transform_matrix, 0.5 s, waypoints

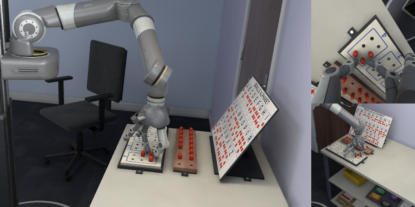R 491 -346 868, 0 0 -100, -44 90 0, 24, tips 0 -25 176, 30 118 163, 0 22 179, -30 119 161. Camera 199 -1419 1426, 25 91 -32, 97 -24 7
matrix: -0.899 -0.438 -0.003 0.491 -0.438 0.899 0.004 -0.346 0.001 0.005 -1.000 0.868; gripper: 0.024; thumb: 0.000 -0.025 0.176; index: 0.030 0.118 0.163; middle: 0.000 0.022 0.179; ring: -0.030 0.119 0.161

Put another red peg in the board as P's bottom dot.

matrix: -0.899 -0.438 -0.002 0.511 -0.438 0.899 0.004 -0.350 0.000 0.004 -1.000 0.898; index: 0.030 0.125 0.157; middle: 0.000 0.022 0.178; ring: -0.030 0.123 0.158
